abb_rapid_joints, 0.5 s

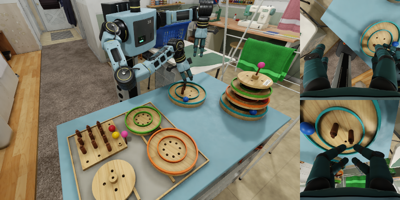R joints 53 30 -61 118 51 -89 -59, 450 -21 106, 31 27 -91, -65 76 0, 15, tips 18 -16 131, 19 15 131, -19 12 129, -19 -11 129. L joints 95 43 -79 111 -82 102 3, 425 137 223, 0 0 -100, 41 -91 0, 112, tips 19 66 131, 19 -66 131, -19 -66 131, -19 66 131. Torso joints 668. Base. Camera 728 -740 555, -48 61 -63, 80 60 -3
T_ROB_R: MoveAbsJ [52.5,30.2,-61.3,117.6,50.6,-89.5,-58.6], vmax, fine, tool0;
T_ROB_R: g_MoveTo 15.1;
T_ROB_R: Set_thumb [18.3,-15.9,130.7];
T_ROB_R: Set_index [18.6,15.4,130.8];
T_ROB_R: Set_middle [-18.6,11.7,128.9];
T_ROB_R: Set_ring [-18.6,-11.5,129.0];
T_ROB_L: MoveAbsJ [94.6,43.0,-79.2,110.6,-82.0,101.8,2.7], vmax, fine, tool0;
T_ROB_L: g_MoveTo 111.7;
T_ROB_L: Set_thumb [18.6,66.1,131.0];
T_ROB_L: Set_index [18.6,-66.1,131.0];
T_ROB_L: Set_middle [-18.6,-66.1,131.0];
T_ROB_L: Set_ring [-18.6,66.1,131.0];
Set_torso [667.8];
Set_base [0.0,0.0,0.0];

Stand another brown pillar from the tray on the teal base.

T_ROB_R: MoveAbsJ [47.6,50.8,-49.7,131.0,58.1,-90.5,-53.1], vmax, fine, tool0;
T_ROB_R: g_MoveTo 21.0;
T_ROB_R: Set_thumb [18.3,-18.6,130.5];
T_ROB_R: Set_index [18.6,18.4,130.8];
T_ROB_R: Set_middle [-18.6,18.1,131.2];
T_ROB_R: Set_ring [-18.6,-17.8,131.2];
